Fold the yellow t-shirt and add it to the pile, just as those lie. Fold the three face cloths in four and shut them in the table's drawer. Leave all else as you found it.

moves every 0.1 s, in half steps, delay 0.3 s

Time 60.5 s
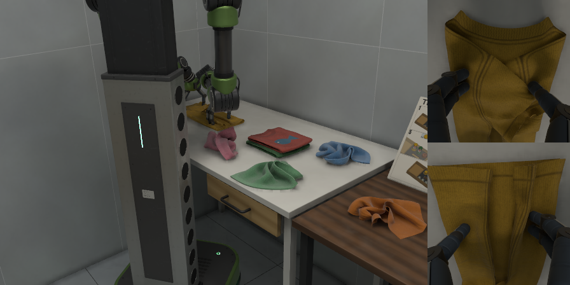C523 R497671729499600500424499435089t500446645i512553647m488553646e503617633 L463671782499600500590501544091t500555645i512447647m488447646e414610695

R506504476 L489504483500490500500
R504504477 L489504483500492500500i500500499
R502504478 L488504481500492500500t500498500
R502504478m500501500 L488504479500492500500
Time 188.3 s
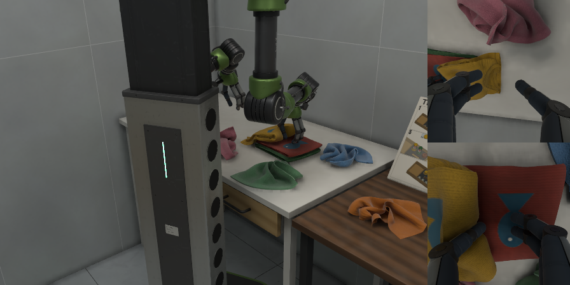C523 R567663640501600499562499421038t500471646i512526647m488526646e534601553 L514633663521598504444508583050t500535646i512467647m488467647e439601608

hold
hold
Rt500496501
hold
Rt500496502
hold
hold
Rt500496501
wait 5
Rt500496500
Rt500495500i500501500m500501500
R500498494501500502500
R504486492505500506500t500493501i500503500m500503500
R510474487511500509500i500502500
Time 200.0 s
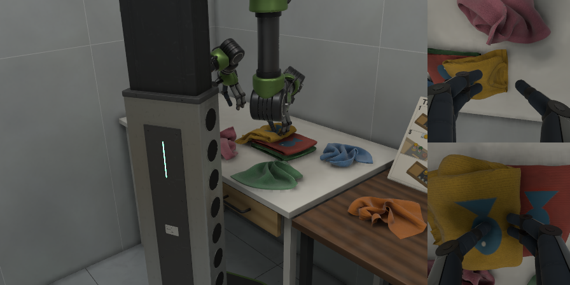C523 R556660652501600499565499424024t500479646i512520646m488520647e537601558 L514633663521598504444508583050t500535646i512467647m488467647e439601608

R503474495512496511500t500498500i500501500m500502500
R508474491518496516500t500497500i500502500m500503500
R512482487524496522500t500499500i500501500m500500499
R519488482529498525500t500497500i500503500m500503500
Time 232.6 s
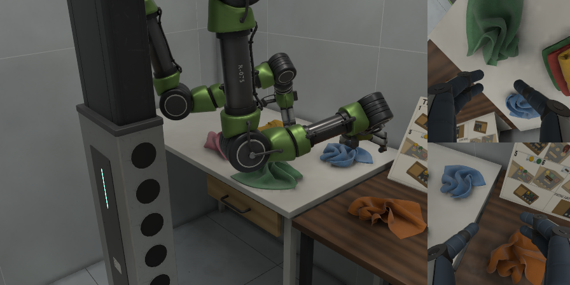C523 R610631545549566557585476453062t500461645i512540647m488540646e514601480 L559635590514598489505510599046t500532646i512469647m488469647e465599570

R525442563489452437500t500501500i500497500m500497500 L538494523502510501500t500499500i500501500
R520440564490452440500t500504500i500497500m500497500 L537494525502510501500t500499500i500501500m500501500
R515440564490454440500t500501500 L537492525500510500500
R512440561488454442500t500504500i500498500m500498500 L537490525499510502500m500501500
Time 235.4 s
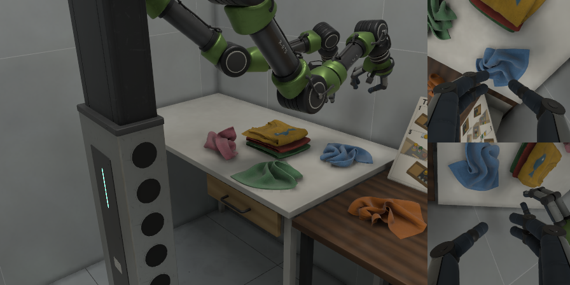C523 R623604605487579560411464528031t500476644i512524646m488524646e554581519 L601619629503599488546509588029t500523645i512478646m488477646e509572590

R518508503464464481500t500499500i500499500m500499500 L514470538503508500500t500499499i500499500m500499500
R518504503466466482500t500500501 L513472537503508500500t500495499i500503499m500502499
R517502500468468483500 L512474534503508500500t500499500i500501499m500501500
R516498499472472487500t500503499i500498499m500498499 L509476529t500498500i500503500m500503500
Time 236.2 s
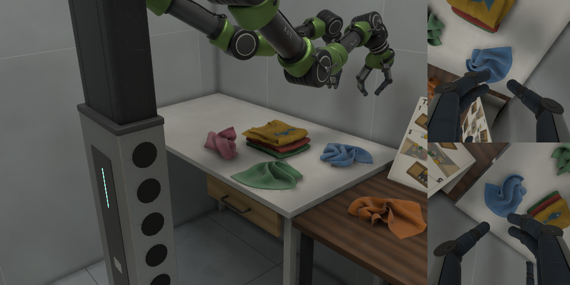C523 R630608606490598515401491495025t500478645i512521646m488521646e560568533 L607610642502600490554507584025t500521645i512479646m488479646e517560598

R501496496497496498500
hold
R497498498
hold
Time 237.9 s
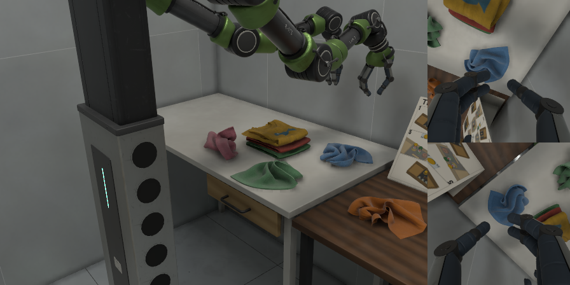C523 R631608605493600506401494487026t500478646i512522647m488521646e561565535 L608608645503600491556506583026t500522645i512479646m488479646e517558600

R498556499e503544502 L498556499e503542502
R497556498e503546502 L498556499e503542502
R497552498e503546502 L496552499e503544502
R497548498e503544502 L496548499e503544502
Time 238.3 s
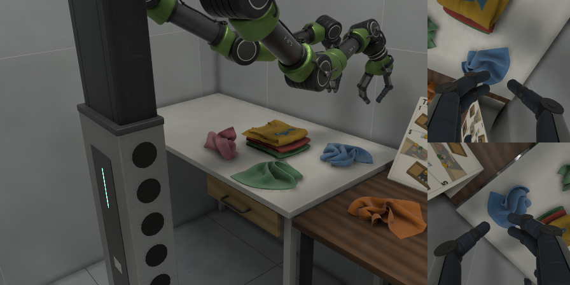C523 R631616605493600506401494487026t500478646i512522647m488521646e561571535 L608616645503600491556506583026t500522645i512479646m488479646e517565600

R498548499e503544502 L496548499e503542502
R498548499e505544504 L497548498e504542501
R498548499e503544502 L497548498e504542501
R498546499e503544502 L498546499e504542501
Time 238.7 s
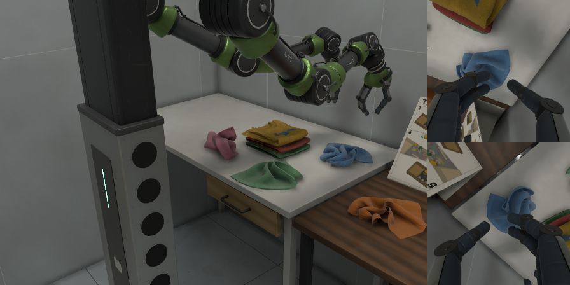C523 R631626605493600506401494487026t500478646i512522647m488521646e560581535 L608626645503600491556506583026t500522645i512479646m488479646e517574600

R497546498e503544502 L498546499e506542502
R497546498e503544502 L498546499e504542501
R498546499e503544502 L497546498e503542502
R498548499e503544502 L497548498e503544502
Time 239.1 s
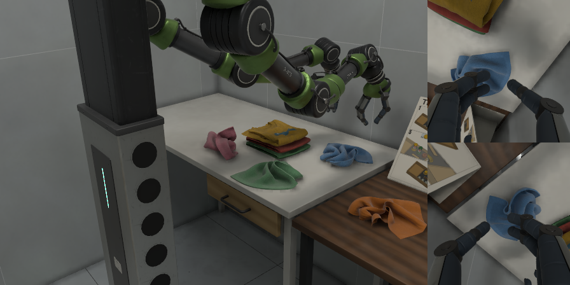C523 R631635605493600506401494487026t500478646i512522647m488521646e560590535 L608635645503600491556506583026t500522645i512479646m488479646e517584600

R498548499e503544502 L497548498e503544502
R498548499e503544502 L498548499e503544502
R498548499e503546502 L498548499e503544502
R497546498e503546502 L498546499e503544502
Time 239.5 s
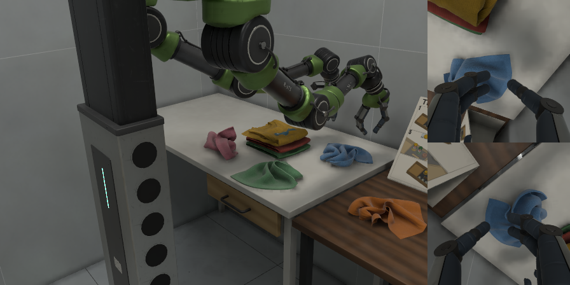C523 R631644605493600506401494487026t500478646i512522647m488521646e560599535 L608644645503600491556506583026t500522645i512479646m488479646e517593600

R497540498e503544502 L496538499e503544502
R497528498e503534502 L496526499e503534502
R498514499e505518504 L497514498e503518502
L498504499
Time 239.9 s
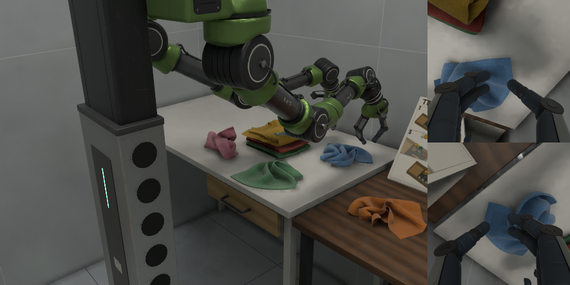C523 R631653605493600506401494487026t500478646i512522647m488521646e561608535 L608653645503600491556506583026t500522645i512479646m488479646e517602600

hold
hold
R500504500i500499500 L498504499
R502510501 L502510501
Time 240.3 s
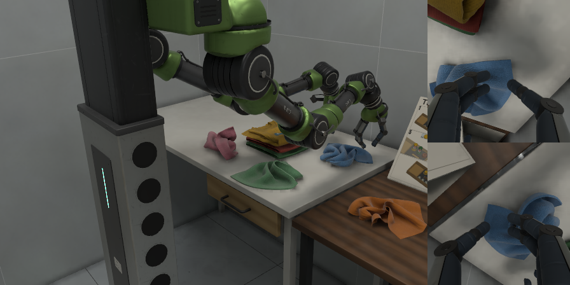C523 R631656605493600506401494487026t500478646i512522647m488521646e561613535 L608656645503600491556506583026t500522645i512479646m488479646e517607600

R504516505 L504516501502500501500
R505522506 L506522502
R505526506 L506526502
R505530506 L505530504
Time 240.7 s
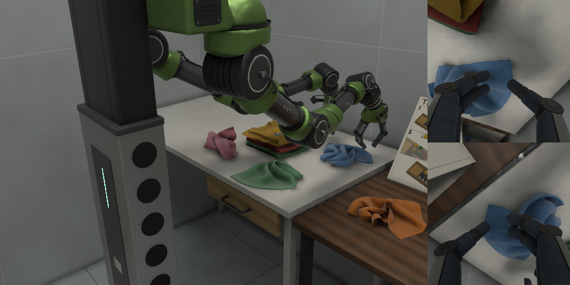C523 R632657605493600506401494487026t500478646i512521647m488521646e561613536 L608657645502600491556506583026t500522645i512479646m488479646e518607600

R504530505498502499500 L503530502
R504530505t500501500i500499500 L502530501
R500530503m500499500 L500528500
R499530502 L498530499502500501500
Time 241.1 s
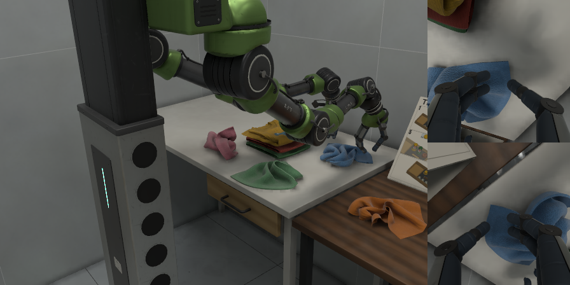C523 R633662607493600506401494487026t500478646i512521647m488521646e562611536 L610663646502600491556506583026t500522645i512479646m488479646e519604600

R498528499 L497528498
R498526499 L497526498
R498522499 L497520498
R498516499 L497516498
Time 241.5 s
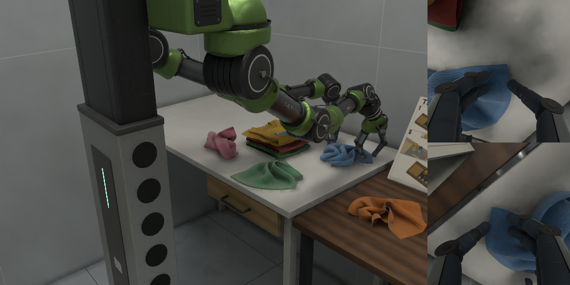C523 R634668608493600505401494488024t500479646i512520647m488520646e562610538 L610668646501600492556506583026t500522645i512479646m488479646e520602601

hold
hold
Lt500501501i500500501m500500501
hold
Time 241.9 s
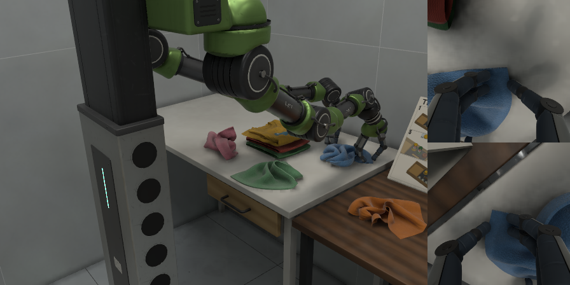C523 R634672608494600505401494488023t500479645i512520647m488520646e563609538 L611672646501600492556506583025t500521645i512479646m488479646e522600601

hold
R500506497t500499500i500501500 L496506499t500502501
R501504498i500500499 L497504500t500501500m500501500
R504504498t500505498i500496499m500496499 L498504503t500495499i500504499m500504499
R504504498t500511496i500490497m500492497 L499504504t500490496i500509497m500509497
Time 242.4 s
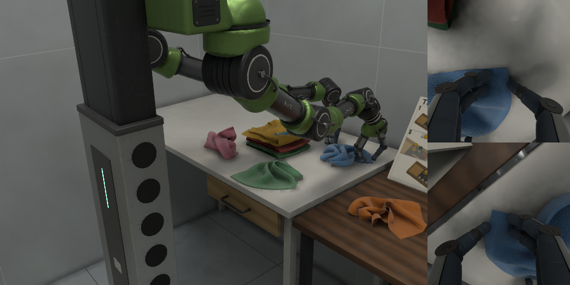C523 R634672608494600505401494488023t500479645i512520647m488520646e563608538 L611671646501600492556506583025t500521645i512479647m488479647e522599602

R504504498t500518492i500485495m500486495 L499504504t500483493i500514495m500514495
R502502497t500519491i500484494m500485494 L498502503t500480490i500517494m500517493
R502500497t500514494i500488496m500488496 L498500503t500485493i500513496m500514495
R504498498i500490497m500490497 Lt500489495i500510497e516458509
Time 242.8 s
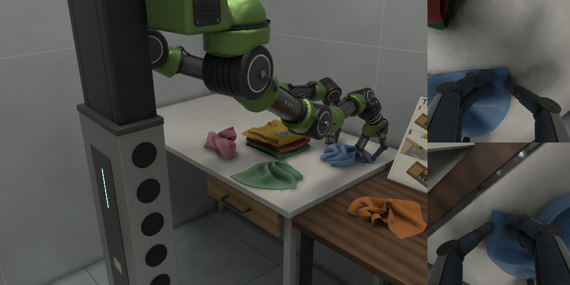C523 R635672608493600505401494488011t500487643i512515644m488515645e563607538 L611672647501600492556506583013t500514643i512484645m488485645e523596602

R504498498t500511495i500490497 L497498500m500510497e511458508
R504498498t500512494i500489496m500489496 L494498501t500489495i500510497m500511496e506470505
Ri500489496 Lt500488495e499494502
R501500498t500513494m500489496 L493498500501500498500
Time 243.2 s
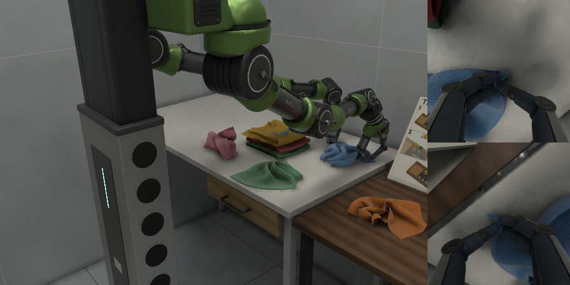C523 R636672608493600505401494488000t500493640i512509643m488510643e564607539 L612672648501600492556506583000t500506640i512491643m488492643e526590604

Ri500489496 Li500511496m500512495
Lt500487494e493516500
Rt500514493i500488495m500488495 Lm500513495
Li500512495
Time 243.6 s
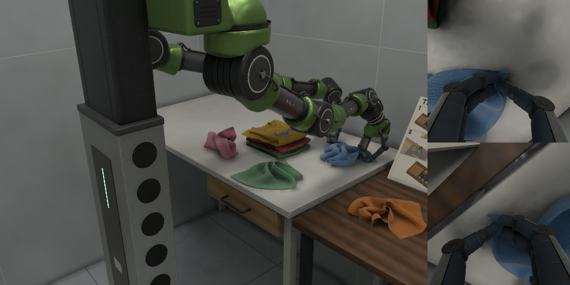C523 R636672608493600505401494488000t500493641i512509643m488509644e565606539 L612672648501600492556506583000t500506641i512491644m488492644e526587604

Lt500486493
Ri500487495 Li500513495m500513494
hold
Lm500514494
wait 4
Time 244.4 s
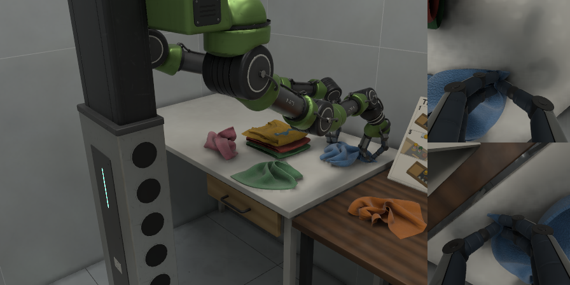C523 R636672608493600505401494488000t500493641i512508644m488509644e565605539 L612672648502600492556505583000t500506641i512492644m488492645e526589604

hold
R498498499 L492498497e499496502
R497492498 L492492497e499490502
R497482498e503476502 L492480497t500485492e499480502
R497468498m500488495e502466501 L492468497i500513494e499468502
R497454498e503452502 L492452497e499458502
R497444498e503444502 L491442496e496462499
R498436496t500515493m500488495e503442502 L491434496e490472497
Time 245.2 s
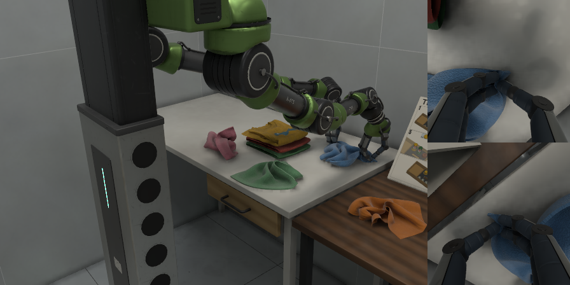C523 R636671608493600505401494488000t500493641i512508644m488509644e565604539 L612671648502600492556506583000t500506641i512492644m488492645e526588604

R498436496e503442502 L491434496e491472498
R497442498e505442504 L494440495e497456500
R497446498i500487494m500487494e505442504 L495444496e502446501
R497450498t500515492i500486494e505442504 L495450496e503442502
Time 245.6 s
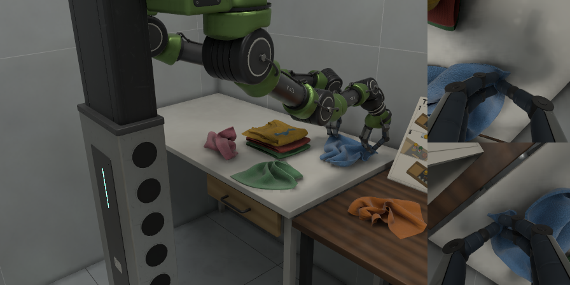C523 R636662608494600505401494488000t500493641i512508644m488509644e565596539 L612662648502600492556505583000t500506641i512492644m488492645e525582604

R497452498m500486494e505444504 L492452497e505440504
R497452498e505442504 L492450497e503442502
R497452498e505442504 L492448497e503442502
R497448498e505442504 L492446497e502444504
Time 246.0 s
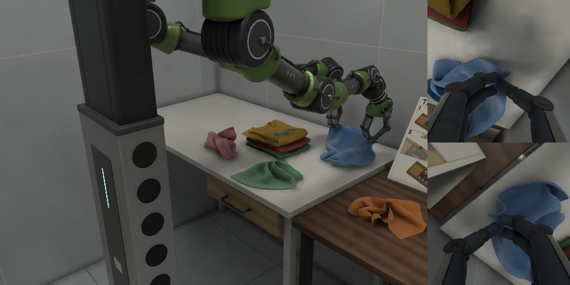C523 R636652608493600505401494488000t500494642i512508644m488509645e564587539 L612652648502600492556505583000t500506641i512492644m488492645e524576603

R497450498e505442504 L492448497e503440502
R497448498e505442504 L492446497e503442502
R497450498e505442504 L492448497e505440504
R498448496e505442504 L494448495e503442502
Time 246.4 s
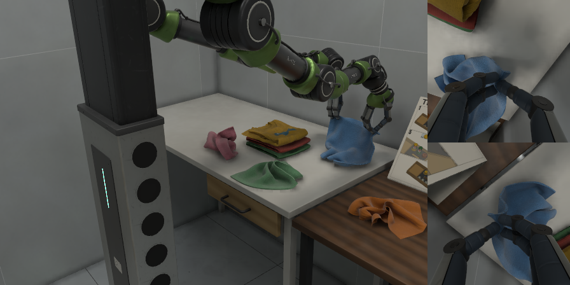C523 R636643608493600505401494488000t500494642i512508645m488509645e564578539 L612643648502600492556505583000t500506641i512492644m488492645e524567603

R498448496e505442504 L494448495e503442502
R498448496e505442504 L494448495e503444502
R497450498e505442504 L492448497e502444504
R497452498e505442504 L492450497e504440505
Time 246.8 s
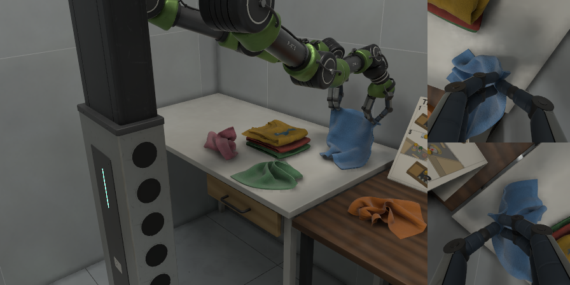C523 R636636608493600505401494488000t500494642i512508645m488509645e564570539 L612635648502600492556505583000t500506641i512492644m488492645e524558603

R497452498e505442504 L492450497e504440505
R497450498e505442504 L492448497e503442502
R497448498e505442504 L492448497e502444504
R497450498e505442504 L492450497e503442502
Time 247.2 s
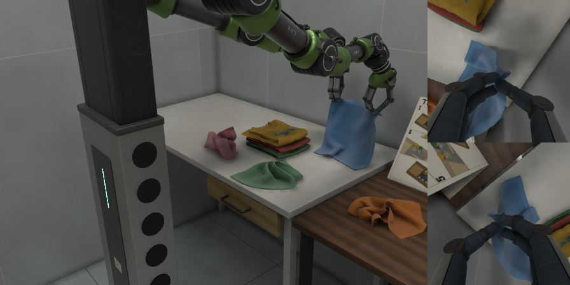C523 R637626608493600505401494488000t500494642i512508645m488509645e564561539 L612626648502600492556505583000t500506641i512492644m488492645e524549603

R497456498e505442504 L492454497e506434505
R497464498e506440505 L492462497e514412508
R497476498e506454505 L492474497e514430508
Re505470504 Le508460506
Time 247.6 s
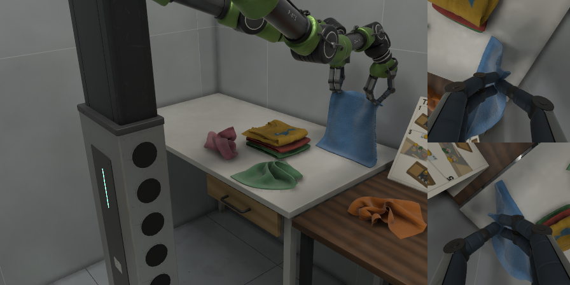C523 R637617608493600505401494488000t500494642i512508645m488509645e564552539 L612617648502600492556505583000t500506641i512492644m488492645e524540603

L491494496
hold
hold
hold
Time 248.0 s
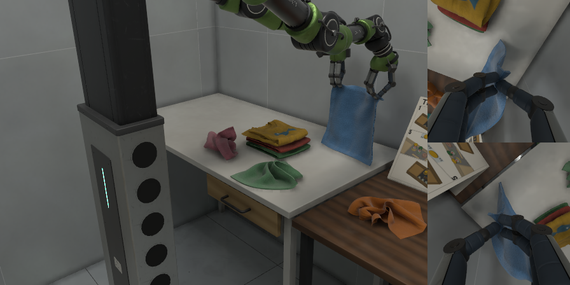C523 R637613608493600505401494488000t500494642i512508645m488509645e565545539 L612613648502600492556505583000t500506641i512492644m488492645e526530604

hold
hold
R496486495501498498500 L491486496501502498500
R496476495502494497500 L488474496
R496464492501492496500 L485462494502504497500
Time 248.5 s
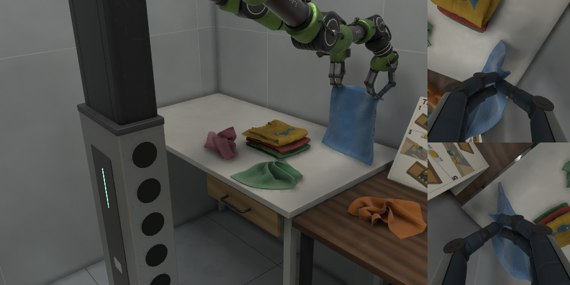C523 R637613608493600505401494488000t500494642i512508645m488509645e565545539 L612613649502600492556505583000t500506641i512492644m488492645e525530604

R494454491502490494500 L480452493504504495500
R490446490503488492500 L477444491505504494500
R490440487503484492500 L474438491506504495500
R486440485502482491500 L473438490508506493500
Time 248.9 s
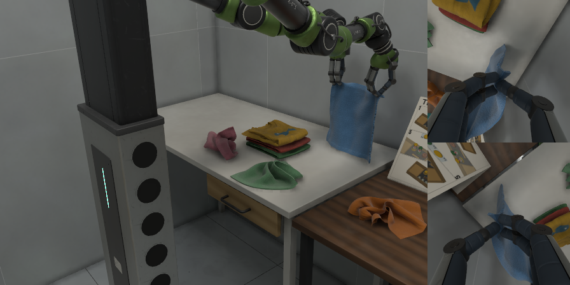C523 R637609608495600506401496485000t500494642i512508645m488509645e563548538 L612609648502600493557504582000t500506641i512492644m488492645e521540602

R485444484503482490500 L471444486508506493500
R480454483502486491500 L468454483506506495500
R476462482502488494500 L465462484505504496500
R473468480501492496500 L460468480
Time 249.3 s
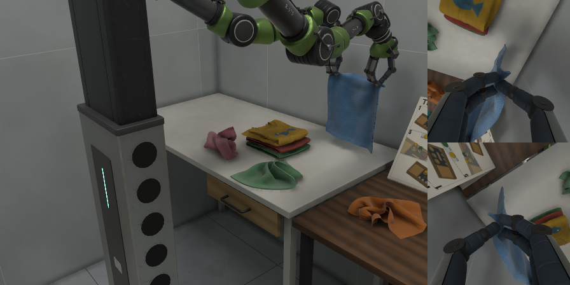C523 R635599606499600507403501476000t500494642i512508645m488508645e560555534 L608599647506600497560499580000t500506641i512492644m488492645e515551599

R468470476502496497500 L457472478501500498500
R460474473501498498500 L455474474501500498500
R455476469501498498500 L450476470
R451478466500496497500 L445478467503498500500
